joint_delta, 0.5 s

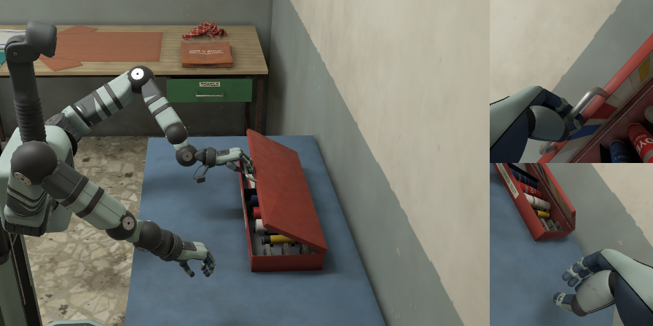R joints 166 29 -19 121 -14 -5 -48, 490 -310 155, 16 7 -99, 93 33 17, 19, tips 12 23 104, 18 55 105, 4 55 106, -11 55 102. L joints 123 24 45 106 26 59 -25, 655 120 176, 71 0 -70, -70 0 -71, 0, tips 13 -39 103, 18 -44 105, 4 -39 104, -10 -38 101. Torso joints 660. Base. Camera 493 -1407 1132, 8 85 -52, 100 -8 3

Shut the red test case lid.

Rt500499500i500500500m500500500r500500500 L491495483515478533501500t502486493i498510496m500503498r500500500 B500500500
